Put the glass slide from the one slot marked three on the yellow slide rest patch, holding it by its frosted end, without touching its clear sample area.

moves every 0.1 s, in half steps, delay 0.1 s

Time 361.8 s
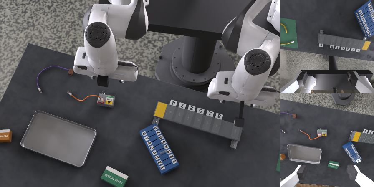C567 R464829402500600500599500485080e472760521 L568828381500600500401500515080e632766482

hold
R504502498500504498500
R508504494502510494500
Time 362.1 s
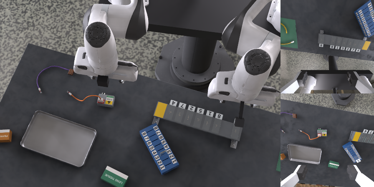C567 R464829402500600500599500484080e472760521 L568828381500600500401500515080e632766482

R513506487501518490500
R519508481503526486500
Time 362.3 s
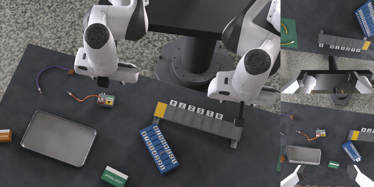C567 R465830401504600501597496477080e471760519 L568828381500600500401500515080e632766482

R523508479503530482500
R525510477503530480500
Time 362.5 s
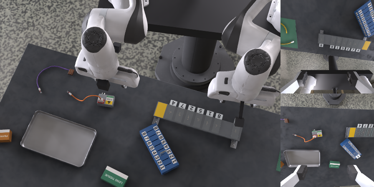C567 R467830399509600501595492469080e471761518 L568828381500600500401500515080e632766482

R525510477503532480500
R527512477503532482500
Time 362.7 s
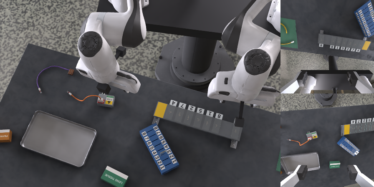C567 R470831397517599501589485458080e471762515 L568828381500600500401500515080e632766482

R527514475503532482500
R529514476503532480500
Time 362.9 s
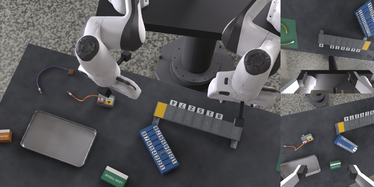C567 R474833393525597499580479444080e471763512 L568828381500600500401500515080e632766482

R529514474503532480500
R527514475501532480500
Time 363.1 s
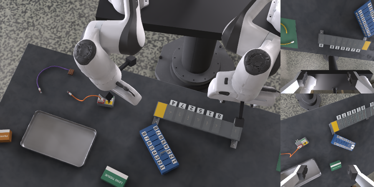C567 R476834391530595497573475436080e471763511 L568828381500600500401500515080e632766482

R527516475501532480500
R527516477503532482500
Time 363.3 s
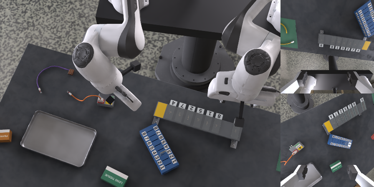C567 R480836388538592493559469425080e470764509 L568828381500600500401500515080e632766482

R529516474503532482500
R529518474503532480500
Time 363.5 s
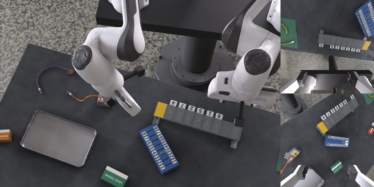C567 R483838385543589489547467418080e471765507 L568828381500600500401500515080e632766482

R527518475501532480500
R525518475501532482500
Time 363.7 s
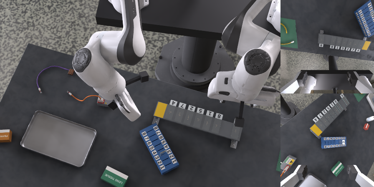C567 R486840382548586484534465413080e471766506 L568828381500600500401500515080e632766482

R527518475503532482500
R527518475503532480500
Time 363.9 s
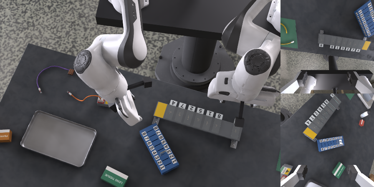C567 R488841380551584480524464410080e471766505 L568828381500600500401500515080e632766482

R525520475501532480500
R525520475501532482462
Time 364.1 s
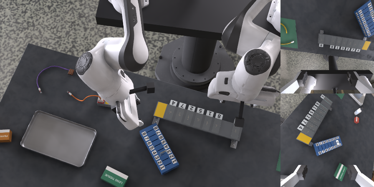C567 R491844377555580475510464407080e471767503 L568828381500600500401500515080e632766482

R525518475503532482500
R525520475503532482500
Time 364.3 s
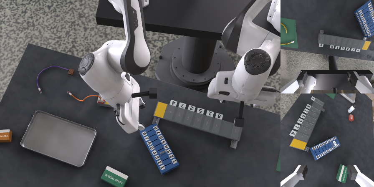C567 R494846373557575467492465407080e472768501 L568828381500600500401500515080e632766482

R523522475503532482500 L500500500
R525522477501532480500
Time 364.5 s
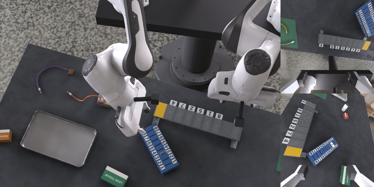C567 R497848371558572461478468408055e473769499 L568828381500600500401500515080e632766482

R523522477501534480500
R521524477503534482500
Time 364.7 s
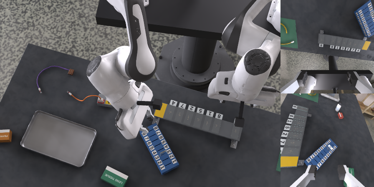C567 R499850369558568456467470410042e473770499 L568828381500600500401500515080e632766482

R521522477503532482500
R521524477503532482500
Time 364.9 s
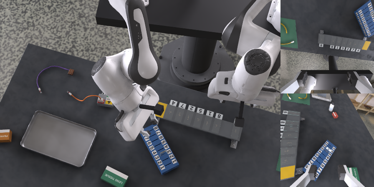C567 R501853366557565449454474415042e474771497 L568828381500600500401500515080e632766482

R519524477503532482500
R521524477503532482500
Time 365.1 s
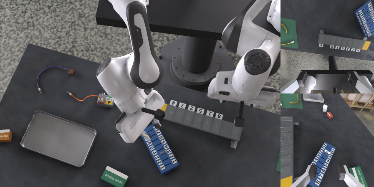C567 R504856363554561442439480423042e476774493 L568828381500600500401500515080e632766482

R517524477501532482500
R517524479501532482500
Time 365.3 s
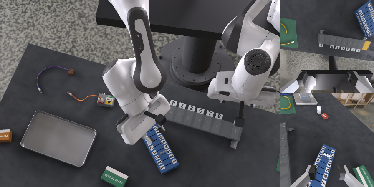C567 R506859360550558436429485431042e477776490 L568828381500600500401500515080e632766482

R515524479503532482500
R513522481503530482500
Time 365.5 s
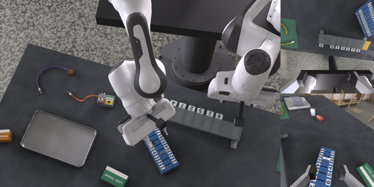C567 R507861359547556432422490438042e477777488 L568828381500600500401500515080e632766482

R509518485501524486500
R507516490501518488500
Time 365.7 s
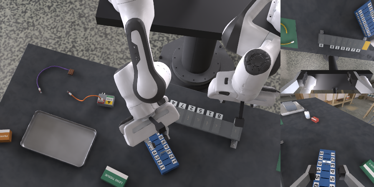C567 R508864357542553426414497449042e478781485 L568828381500600500401500515080e632766482

R506510492502512492500
hold
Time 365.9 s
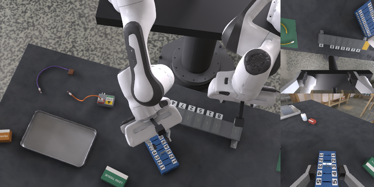C567 R509865356540552425412500452042e479782484 L568828381500600500401500515080e632766482

hold
hold
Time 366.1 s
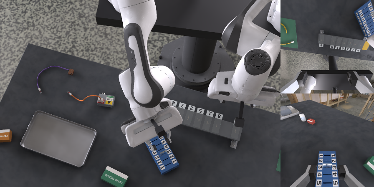C567 R509865355540552425411500453042e479783483 L568828381500600500401500515080e632766482

hold
R504510496
R505522490
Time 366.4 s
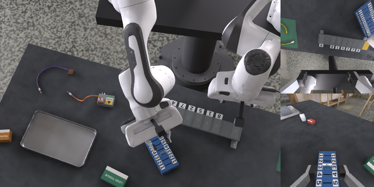C567 R509865355540552425412500453042e479783483 L569828381500600500401500515080e632766482

R507532486
R507532484498500500500
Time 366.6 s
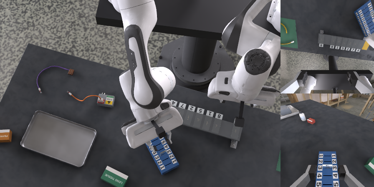C567 R510867354540552425412500453042e480784482 L568828381500600500401500515080e632766482

R507526488
R506518492
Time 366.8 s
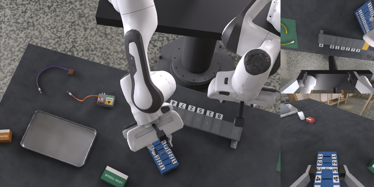C567 R510871353540552424412500453042e480787479 L568828381500600500401500515080e632766482

R502506496
hold
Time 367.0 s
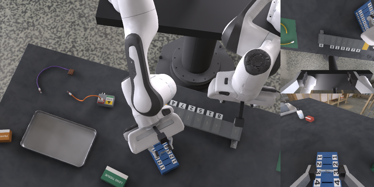C567 R511873352540552424412500453042e481789478 L568828381500600500401500515080e632766482

hold
R500502500500500500481
hold
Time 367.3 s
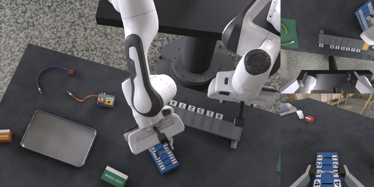C567 R511873352540552424412500453042e481789478 L568828381500600500401500515080e632766482

R500500500
hold
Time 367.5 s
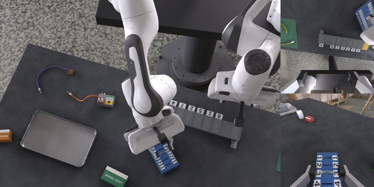C567 R511873351540552424412500453042e481789478 L568828381500600500401500515080e632766482

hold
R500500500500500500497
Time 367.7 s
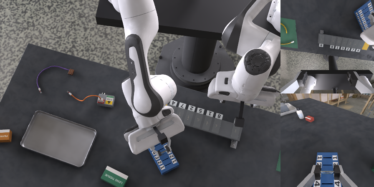C567 R511873351540552424412500453025e481789478 L568828381500600500401500515080e632766482

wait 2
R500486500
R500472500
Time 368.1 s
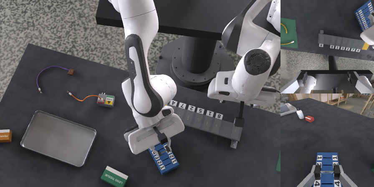C567 R511872351540552424412500453025e481789478 L568828381500600500401500515080e632766482

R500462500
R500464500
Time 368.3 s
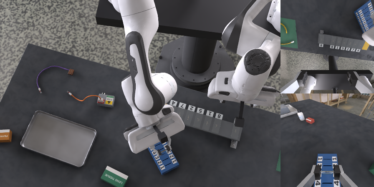C567 R511868352540552424412500453025e481787480 L568828381500600500401500515080e632766482

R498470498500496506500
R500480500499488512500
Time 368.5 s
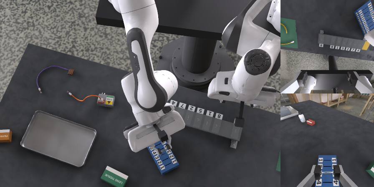C567 R511865351540552424412499453022e480786480 L568828381500600500401500515080e632766482

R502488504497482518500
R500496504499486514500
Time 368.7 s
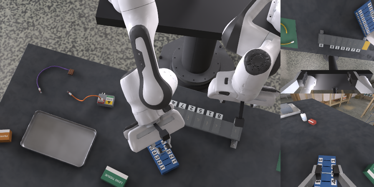C567 R511863352542555427416492446022e480785482 L568828381500600500401500515080e632766482

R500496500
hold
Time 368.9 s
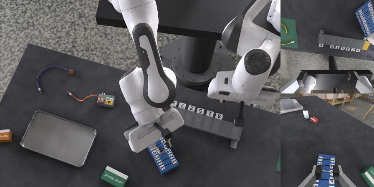C567 R511863352542556428418490444022e480784482 L568828381500600500401500515080e632766482

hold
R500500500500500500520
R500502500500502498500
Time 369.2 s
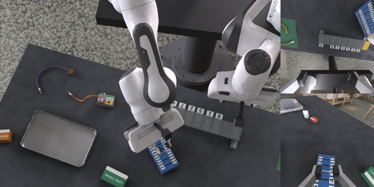C567 R511863352542556428418491444022e480784482 L568828381500600500401500515080e632766482

R500506500500504496500
R500510500502506494500
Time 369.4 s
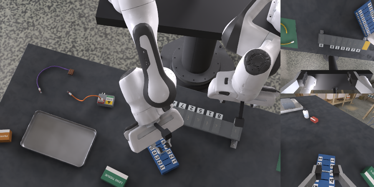C567 R511863352542555428417491445036e480785482 L568828381500600500401500515080e632766482

R500514498502508492500
R498518498501510490500
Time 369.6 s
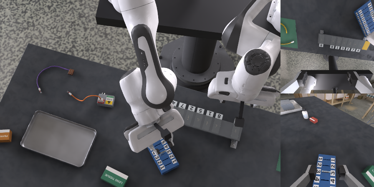C567 R511864352542555427416493446042e480785481 L568828381500600500401500515080e632766482

R498524498501510490500
R498524500500508492500
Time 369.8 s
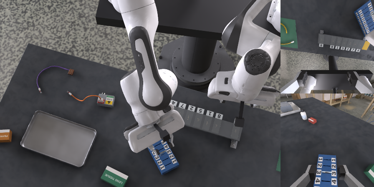C567 R511866352541554426414496450042e480786480 L568828381500600500401500515080e632766482

R502524500500504496500
R500522498500502498500
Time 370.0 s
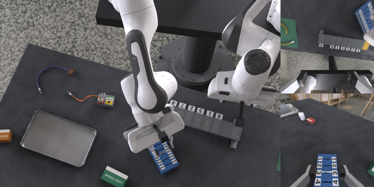C567 R511869352540552425412499453042e480787479 L568828381500600500401500515080e632766482

R500520500
R500512500
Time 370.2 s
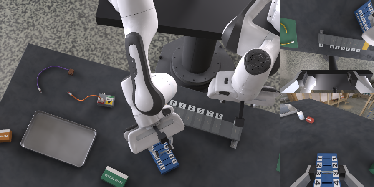C567 R511871351540552424412500453042e480789478 L568828381500600500401500515080e632766482

R500506500
R500504500
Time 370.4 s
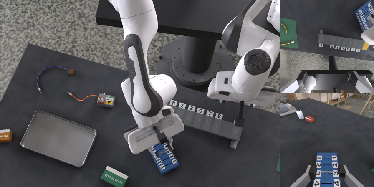C567 R511873351540552424412500453042e480789478 L568828381500600500401500515080e632766482

hold
hold
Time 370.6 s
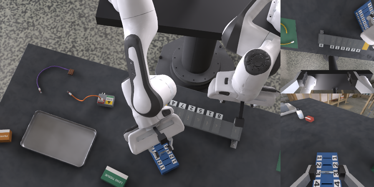C567 R511873351540552424412500453042e480789478 L568828381500600500401500515080e632766482

R500500500502500500481
hold
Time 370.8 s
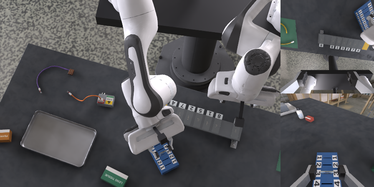C567 R511873351540552425412500453042e480789478 L568828381500600500401500515080e632766482

R500500500500500500500
hold
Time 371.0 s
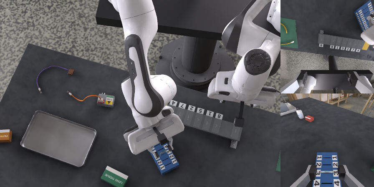C567 R511873351540552425412500453032e480789478 L568828381500600500401500515080e632766482

hold
R500500500500500500497
hold
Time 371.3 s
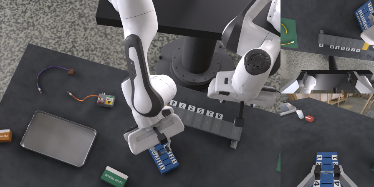C567 R511873351540552425412500453025e480789478 L568828381500600500401500515080e632766482

hold
R500488500
R500478500
R500470500
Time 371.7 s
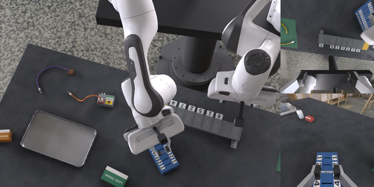C567 R511871351540552424412500453025e480788479 L568828381500600500401500515080e632766482

R502472500
R500470498
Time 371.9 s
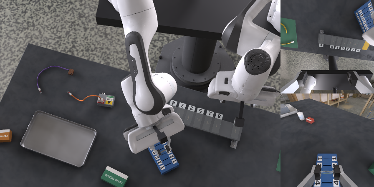C567 R511869351540552425412500453025e480788479 L568828381500600500401500515080e632766482

R500474500
R500484500
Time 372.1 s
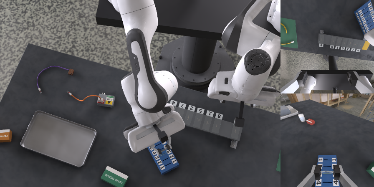C567 R511865351540552425412500453025e480786480 L568828381500600500401500515080e632766482

hold
hold
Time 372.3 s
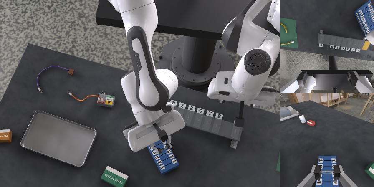C567 R511864351540552425412500453025e480786481 L568828381500600500401500515080e632766482

hold
R500498500498494506500
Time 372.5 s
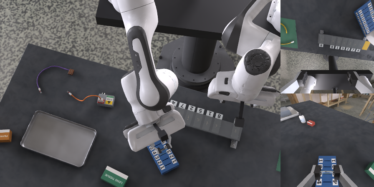C567 R511864351540552425412500453025e480786481 L568828381500600500401500515080e632766482

R500496500499488512500
R500494504499484518500
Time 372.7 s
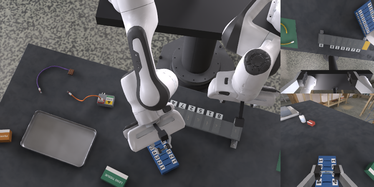C567 R511864351540553425412498452025e479786481 L568828381500600500401500515080e632766482

R500494506497480522500
R500492508495476524500
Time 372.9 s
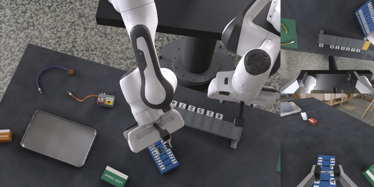C567 R511863352541555428416493446025e479785481 L568828381500600500401500515080e632766482

R499492510497476526500
R501492514498476528500
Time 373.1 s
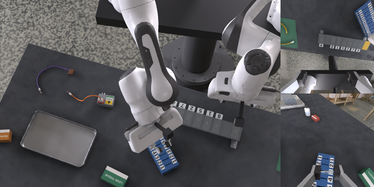C567 R511863352543558431422484439025e480783483 L568828381500600500401500515080e632766482

R503494516498474528500
R501496520497474526500
